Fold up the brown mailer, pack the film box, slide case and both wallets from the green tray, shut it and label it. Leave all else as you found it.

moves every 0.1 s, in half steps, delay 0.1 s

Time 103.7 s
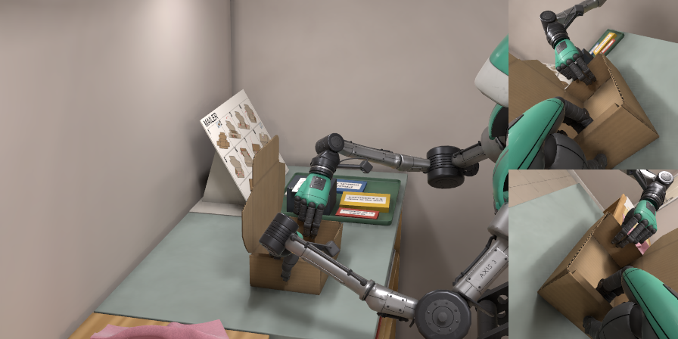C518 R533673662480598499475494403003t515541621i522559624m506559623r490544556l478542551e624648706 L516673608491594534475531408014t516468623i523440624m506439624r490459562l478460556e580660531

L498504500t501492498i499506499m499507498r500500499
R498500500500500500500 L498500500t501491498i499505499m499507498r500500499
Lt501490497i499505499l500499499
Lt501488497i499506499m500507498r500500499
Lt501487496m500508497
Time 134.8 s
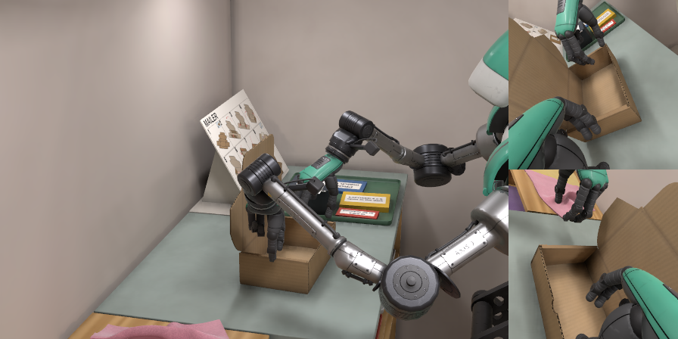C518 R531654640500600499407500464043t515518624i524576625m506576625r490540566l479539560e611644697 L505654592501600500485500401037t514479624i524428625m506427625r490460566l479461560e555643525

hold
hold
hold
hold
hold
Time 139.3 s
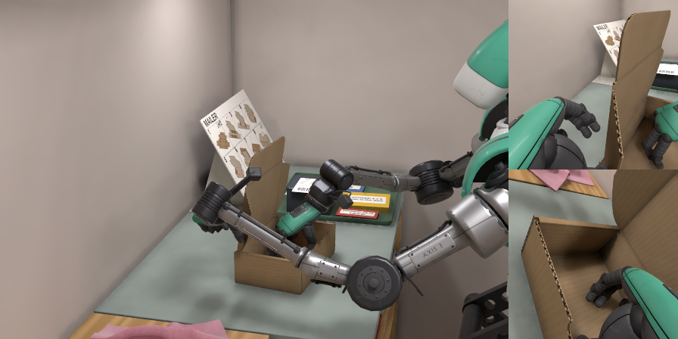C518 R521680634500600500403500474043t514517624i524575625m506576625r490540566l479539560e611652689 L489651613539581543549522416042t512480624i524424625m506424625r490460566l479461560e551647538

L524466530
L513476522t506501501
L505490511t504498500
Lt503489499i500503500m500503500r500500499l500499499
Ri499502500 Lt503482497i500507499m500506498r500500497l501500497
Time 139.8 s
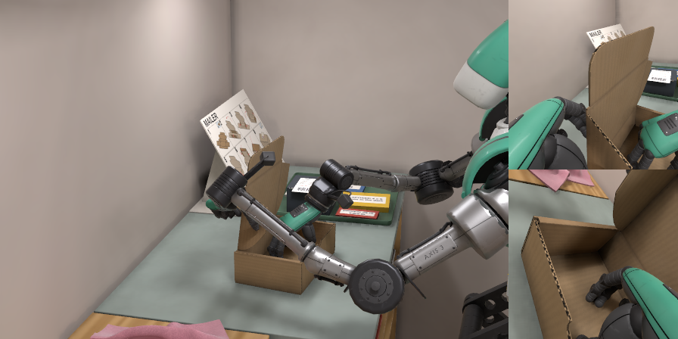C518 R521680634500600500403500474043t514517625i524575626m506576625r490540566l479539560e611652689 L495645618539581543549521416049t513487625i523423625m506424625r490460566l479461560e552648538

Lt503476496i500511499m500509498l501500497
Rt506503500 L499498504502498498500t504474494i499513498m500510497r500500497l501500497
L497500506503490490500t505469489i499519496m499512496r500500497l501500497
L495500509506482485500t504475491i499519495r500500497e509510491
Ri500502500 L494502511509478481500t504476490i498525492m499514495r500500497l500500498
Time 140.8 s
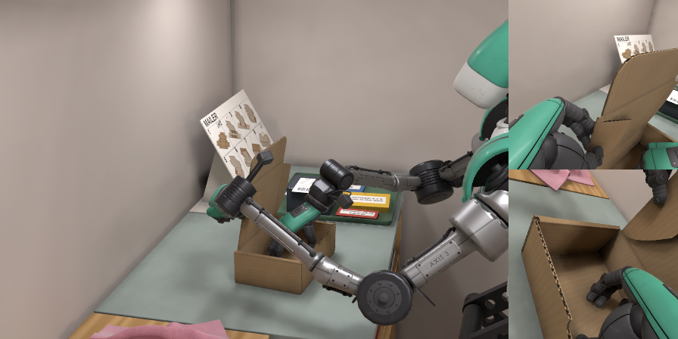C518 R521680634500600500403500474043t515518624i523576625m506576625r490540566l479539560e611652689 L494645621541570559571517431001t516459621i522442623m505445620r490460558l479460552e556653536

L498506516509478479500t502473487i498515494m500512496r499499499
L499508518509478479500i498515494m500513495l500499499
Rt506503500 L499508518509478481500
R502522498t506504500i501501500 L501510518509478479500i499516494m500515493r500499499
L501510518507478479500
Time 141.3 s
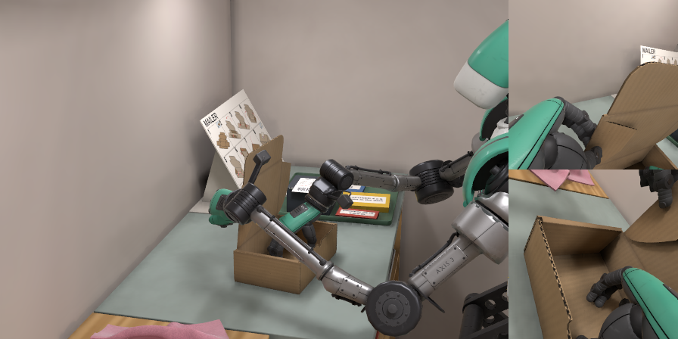C518 R521680634500600501403500474045t515516624i523576625m506576625r490540566l479539560e611652689 L493644623538558572585509448000t514458621i522443624m506444622r490459557l478459551e560657535

Rt503504500i501500500m500499500 L502510516507480481500
Rt502508499i500497500m500497499r500500499l500500499 L502512516504488488500i497513494m501516492r500499499
Rt502513498i500495500m500495499r500500497l500500497 L502512514
Rt502516498i500494500m500495499l501500497
Rt502513499r500500497
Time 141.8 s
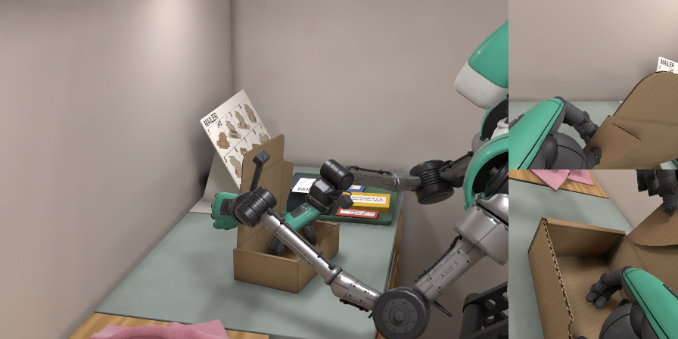C518 R521680634500600500403500474042t514517624i523574625m506573624r490540565l478539558e611652689 L493644625533550580592501461000t513458621i522445624m510444623r490458556l478458551e563660536

Rt501505500i500498500m500501500r500500497l501501498 L503508508500504500500t503483492i499508496m496511494
Rt500499501i501500500m500503501l500500498 L503508505497512508500t501496498i500502499m499503499
Rt500497501i500501500r500500497l500500498 L502506500492520513500t500501500i500499500m501500500
Rm500502501r500501499l500501499 L502506498490524517500t500501500i500499500m501499500
Rt500496501i500502500l500501500 L501504496491524519500t500502500i500498500m501499500
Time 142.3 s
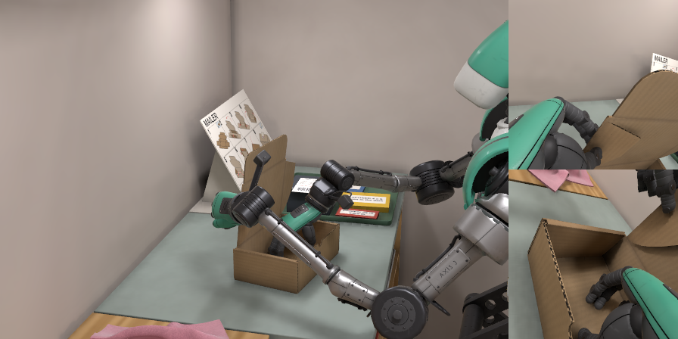C518 R521680634499600500403499475033t515525623i523573625m506573625r490540560l479539555e611653689 L493644624536553576589505455001t513459621i522444624m509443623r490457556l478458551e561659536

Rt500495501m500502500r500501502l500500501 L499502494491524519500t500501500i499498500m500499500
Rl500499502 L499502494491524519500t500507501i499494500m500494500r500501502l500501501
Rt500494501r500500502 L499502492491524519500t501516502i500486500m500487500r500502506l501503503
Rr500500502l501500502 L499502492491524519500t502523502i500481500m499486501r500501505l501502505
L499498492492522517500t502517501i500483499r500501503
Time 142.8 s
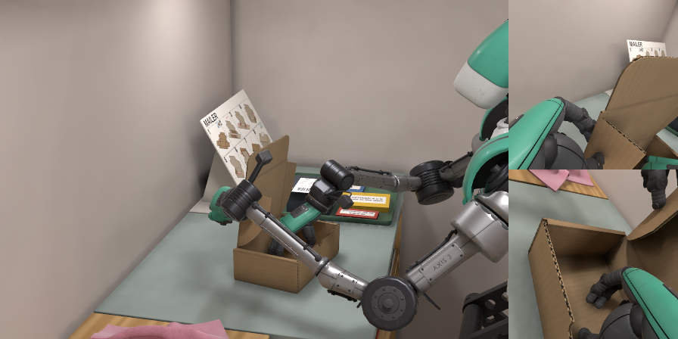C518 R521680634499600500403499474033t515525623i523573625m506574625r490541562l478540556e611652689 L494645622541566563576514436021t513469623i523433625m510433624r490459558l478460552e557654536

L499498492492522517500t501506501i500488499m497496501r500500502l500500502
Rr500500501l500500501 L501496492493524519500i501500500r500500502l500500502
L501498492493524519500t500498500i501506501r500500502
L501498492491524519500m499501500r500500502l500500502
L500500488492520517500t500499500i500506501r500500502
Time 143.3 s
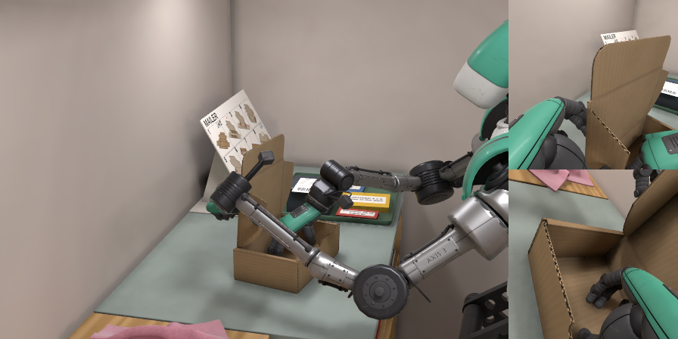C518 R521680634499600500403499474034t515525623i523573625m506574625r490541564l479540558e611652689 L495645619541576550558520421048t515483624i524419625m507423625r490459563l479461557e553650537

L497504481i500506500r500500502l500500502
Rr500499501 L491506464i499507500r500500502
L475506436500502500500
L467504421i499507499
L474502444
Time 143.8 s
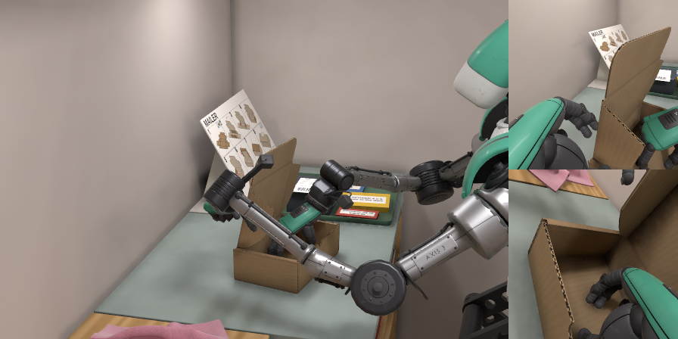C518 R521680634499600500403499474034t515525623i523573625m506574625r490540565l479540558e611652689 L493645612539581543549522416045t515483624i524422626m506424625r490459566l478461559e552647534

Li500499500
Li501497500
hold
R502510502500502498500 L505502491i500498500
R500478500500504498500 L523500453
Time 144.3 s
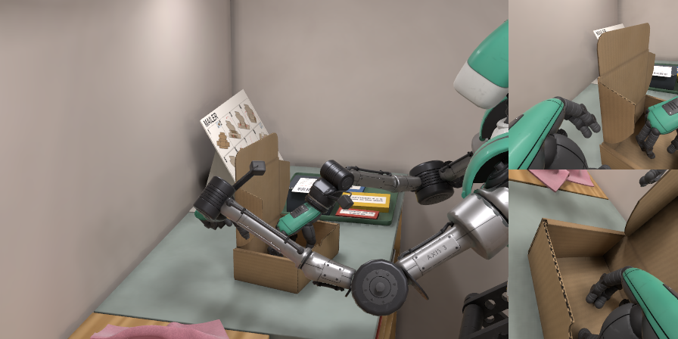C518 R521680634499600500403499474034t515525623i523573625m506575625r490540565l479540558e611652689 L490645604539581543549522415044t515483624i524425625m506424625r490459566l478461559e552646531

R497452493501510496500e476480499 L544500419498498502500
R490448482501522496500t500497501r500500501l500500501 L558498403493498505500
R490468474501532494500t500498500i500501500 L566496404486498510500
R486484472501538492500 L567494411478496515500
R484486471501538492500m500501501l500499501 L570494417471496520500
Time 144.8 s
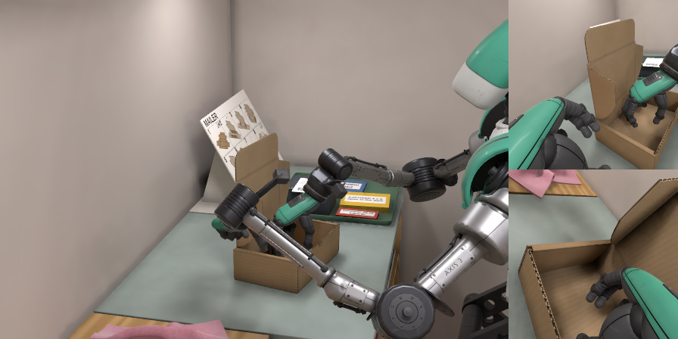C518 R519672630504600500400504491041t514519624i524575625m506575625r490540566l479540559e603649684 L502645584534586539550519415044t515483624i523424625m506424625r490459566l478461559e564651512

R484486471501536492500 L572494419468494524500
R487486466501534492500 L572496417468494524500
R489486448501526494500 L572496417468494524500
R497490437501516496500 L572496417468496524500
R509494451e484492469 L572496417468496524500
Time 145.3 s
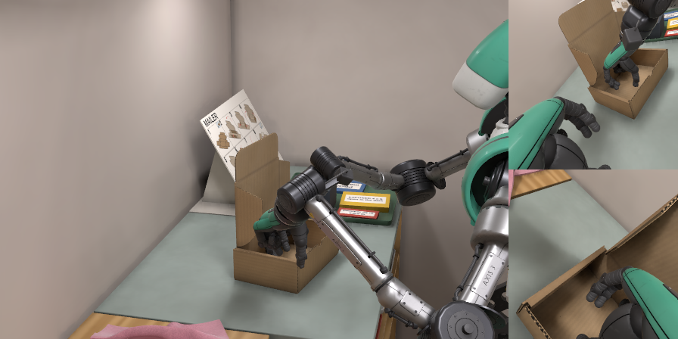C518 R516669622510600498402510518043t514518624i524575625m506576626r490540566l478539560e595647673 L518645565514597519552509415044t515483624i523424625m506424625r490459566l478461559e577649496

R522498473500502500500e494490499 L563498428471496520500
R529500484e500490516 L538498457480496511500
R528502486e500494514
R527500482e498490512
R527500482e498488512
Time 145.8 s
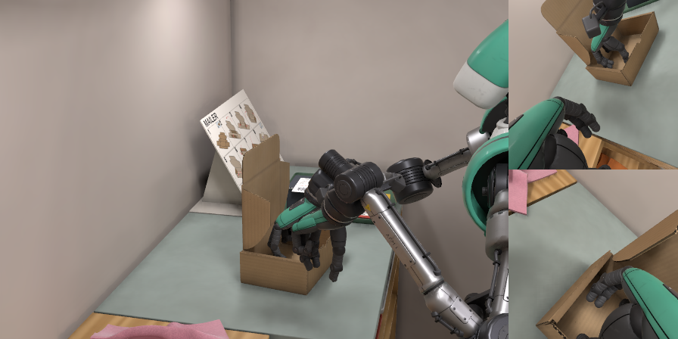C518 R521668614510599498403510521042t514519624i524575625m506576626r490540566l478539560e593645671 L529644550500600500554500416044t515483624i523424625m506424625r490459566l478461559e590651490

R531500484t501499501e499490510
R526496488e496486512
R510488499e492478513
R496472516e491466521
R501448538e494452540
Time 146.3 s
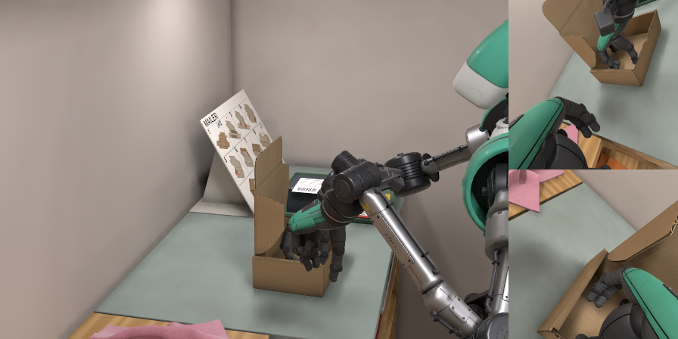C518 R527667610510599498403510521043t515518625i524575625m506576626r490540566l478539560e592641675 L529644550500600500554500416044t515483624i523424625m506424625r490459566l478461559e589650490

R516434559500496500500e508456558
R531450581500486502500e535478578
R539472594499478504500e562498590
R542486601499476506500e580502592
R542488601499476506500e587498587
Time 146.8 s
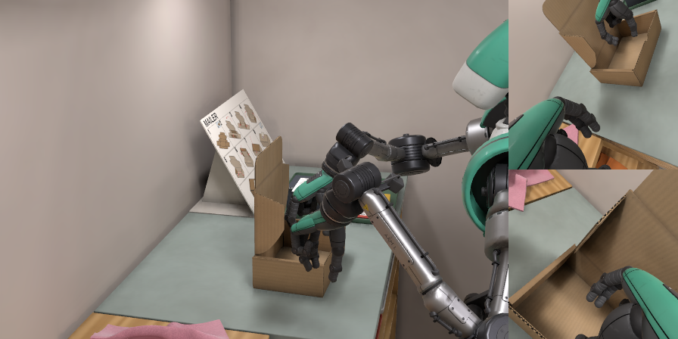C518 R531656626508600499401508513043t515518625i524575625m506576626r490540566l478539560e598634690 L529644550500600500554500416044t515483624i523424625m506424625r490459566l478461559e589650490

R542486601501476504500e594498578
R542486601501476504500e597500569
R542486601499476504500
R542490601499476504500
R542486603499476504500
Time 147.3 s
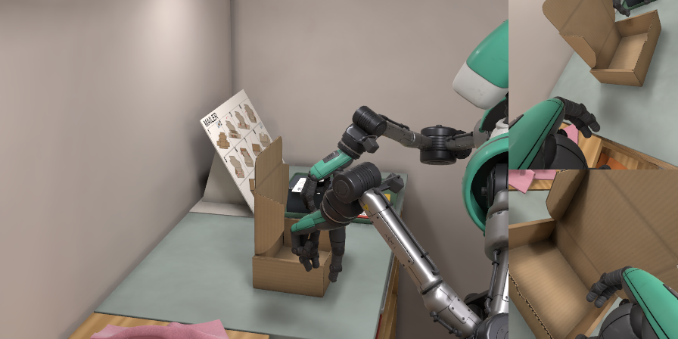C518 R543652655503600500401503489043t515518625i524575625m506576626r490540566l478539560e627632713 L529644550501600500554500416044t515483624i523424625m506424625r490459566l478461559e589651490

R538488590499480504500
R523492554500488502500
R508498517
hold
hold
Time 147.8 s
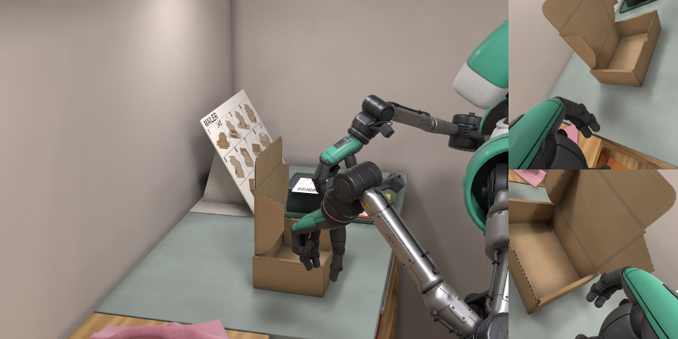C518 R549650669500600500403500478043t515518625i524575625m506576626r490540566l478539560e641628718 L529644550500600500554500416044t515483624i523424625m506424625r490459566l478461559e589651490

hold
hold
L502496498
L502496498
hold
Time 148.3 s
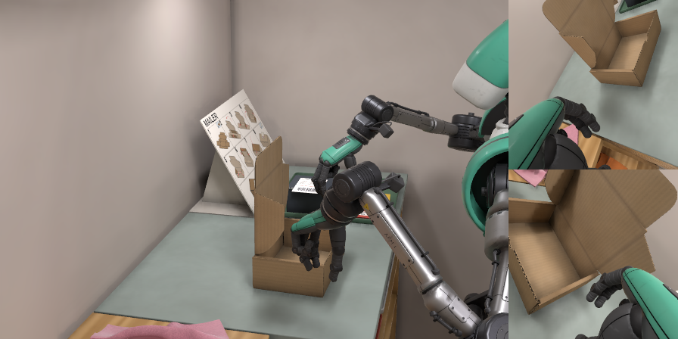C518 R549650669500600500402500478043t515518625i524575625m506576626r490540566l478539560e640628718 L529644550500600500554500416044t515483624i523424625m506424625r490459566l478461559e589650490

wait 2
B499495501
B496486502
B493475503
B491467504
L505496505500500502500 B489459505
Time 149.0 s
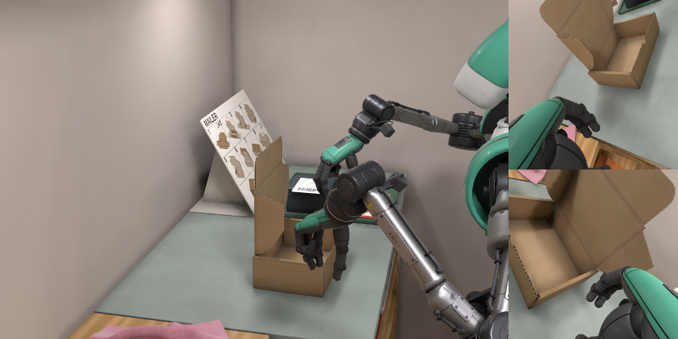C518 R552650674501600500403501477043t515518625i524575625m506576626r490540566l478539560e645628725 L533644554501600500555500416044t515483624i523424625m506424625r490459566l478461559e595650497

B488452506
B486447506
B486445507
B485444507
B485444507
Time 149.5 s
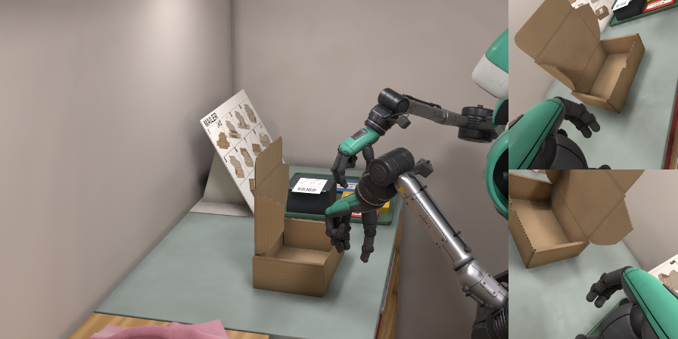C518 R564650692500600500403500475043t515518625i524575625m506576626r490540566l478539560e655628742 L548644572500600500556500417044t515483624i523424625m506424625r490459566l478461559e610651514

L500500500 B485446506
B487451506
B489457505
B491465504
B493473503
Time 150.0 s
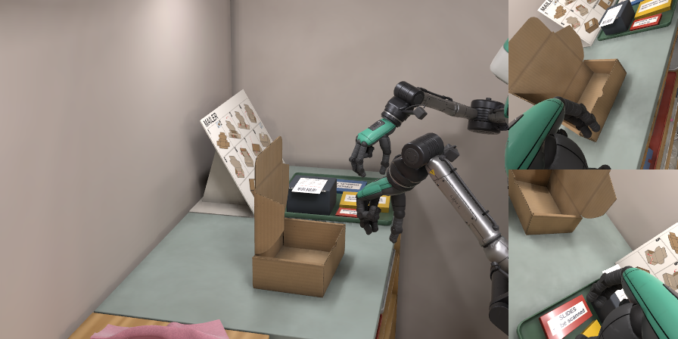C518 R577650712500600500404500473043t515518625i524575625m506576626r490540566l478539560e667628764 L564644592500600500558500419044t515483624i523424625m506424625r490459566l478461559e627651535

B496483503
hold
hold
hold
hold
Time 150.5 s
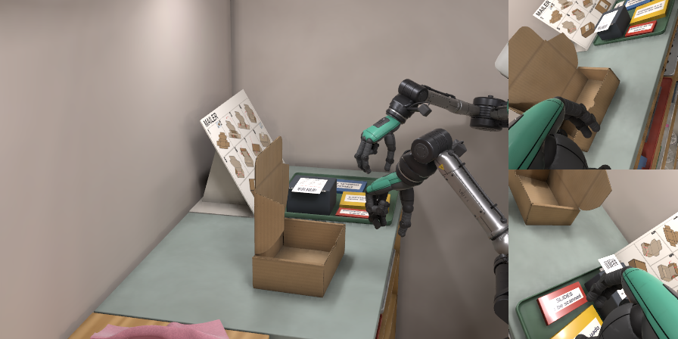C518 R581650718500600500404500473043t515518625i524575625m506576626r490540566l478539560e670628771 L568644597500600500559500419044t515483624i523424625m506424625r490459566l478461559e632651541

hold
hold
hold
hold
Ri500501501
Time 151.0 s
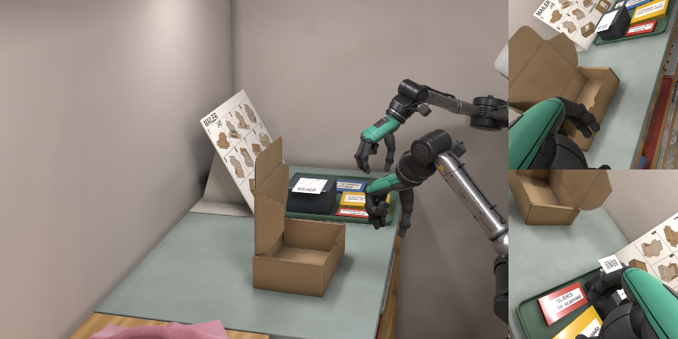C518 R581650718500600500404500473043t515518625i524575625m506576626r490540566l478539560e670628771 L568644597500600500559500419044t515483624i523424625m506424625r490459566l478461559e632651541

Rt499493500i500511500m500504499r500500502
Rt499475499i500528496m500520498r499501514l501499507
Rt500458491i498539490m499539492r496527543l499509532
Rt499458484i498541483m498545485r494568543l494546544
Rt498472484i498526486m498530487r496582521l490582517
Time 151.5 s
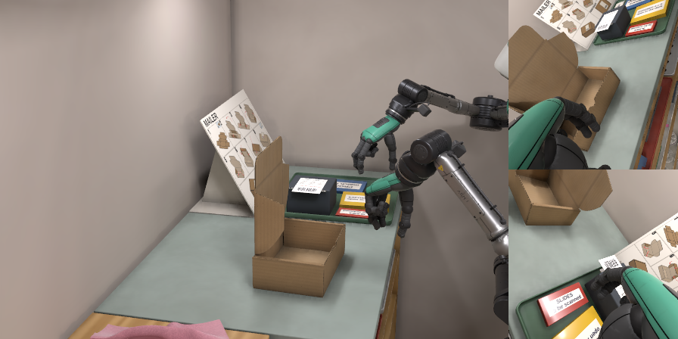C518 R581650718500600500404500473093t515493624i523603622m506597623r489543587l479537573e670628771 L568644597500600500559500419044t515483624i523424625m506424625r490459566l478461559e632651541

Rt500486489i499513491m499514492r501557497l491570494
Rm499506496r503523492l497536482
Rt502498497i500501499r502512494l501510491
R499500506500496500500t501505504i500496504m500496503r500501501l503497503
R491504531500484500500t500511508i500490508m500490508r500493507l502497503
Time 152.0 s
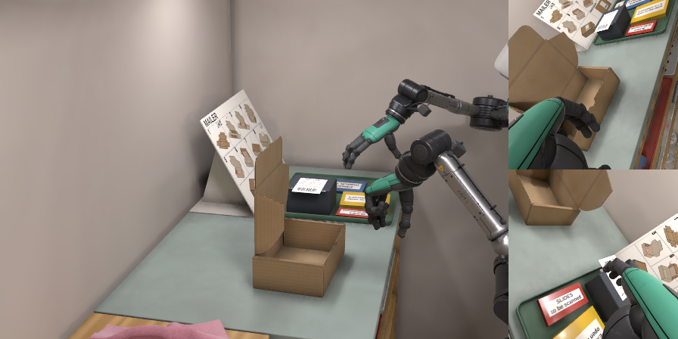C518 R581650718500600500404500473096t515463607i521630607m504629609r487626607l469621588e670628771 L568644597500600500559500419044t515483624i523424625m506424625r490459566l478461559e632651541

R484508556502470498500t500512509i500487510m500488509r500489509l501496504
R478508572502462498500t500508507i500497502m500500499r500495504
R477508574502462498500t500510505i500494502m500498499r500497502l500498502
R478508572500462498500t500497498i500497503m500497503r500498501l500498502
R478510570502462498500t500497497i500497502m500498503
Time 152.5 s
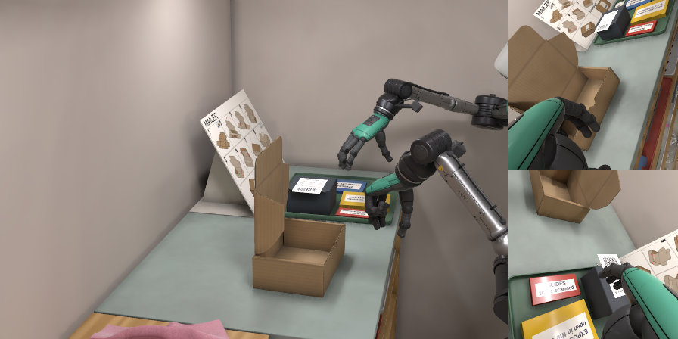C518 R577652731501600502413502450096t515478618i521619615m504621614r487619615l472615594e671627771 L568644597500600500559500419044t515483624i523424625m506424625r490459566l478461559e632651541

R478508572502462498500t500498499i500499501m500497503
R477508574502462498500t500504502i500497501m500499500
R480508572502460498500t500514506i500491504m500495502
R478508572504460499500t500499500i500501500m500499501
R478508572504462499500t500502501i500501500
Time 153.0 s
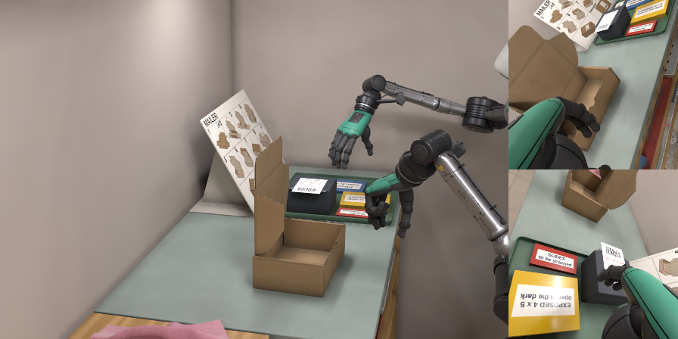C518 R571654749502600503435504424096t515481619i521613619m504616619r487617616l472614595e663628769 L568644597500600500559500419044t515483624i523424625m506424625r490459566l478461559e632651541

R478510570504462499500t500494498i500505498
R480520566502464498500
R481534560502468498500
R487564549504474499500t500499499
R491580533504482499500
